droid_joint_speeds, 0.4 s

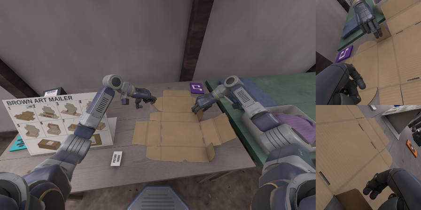R joints 43 68 -71 49 99 -88 -105, 564 -266 61, 16 4 -99, -23 97 0, 46, tips 15 16 124, 24 77 125, 6 77 125, -10 40 65, -21 39 59. L joints 26 51 -46 79 67 -82 -41, 546 64 128, 4 -10 -99, -33 94 -11, 29, tips 16 -17 107, 16 -77 107, 6 -43 74, -10 -40 66, -21 -39 60. Torso joints 563. Base. Head 0 48. Camera 113 -1 623, 67 0 -75, 0 -100 0

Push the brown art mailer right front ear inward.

[0.02, 0.04, 0.03, 0.06, 0.01, -0.05, 0.06, 0.52, 0.000, 0.000, 0.000, 0.000, 0.000, 0.000, 0.000, 0.000, 0.000, 0.000, 0.000, 0.000, 0.000, 0.000, 0.000, 0.00, 0.00, 0.00, 0.00, 0.00, 0.00, 0.00, 0.70, 0.000, 0.000, 0.000, 0.000, 0.000, 0.000, 0.000, 0.000, 0.000, 0.000, 0.000, 0.000, 0.000, 0.000, 0.000, 0.000, 0.000, 0.000, 0.000, 0.00, 0.00]
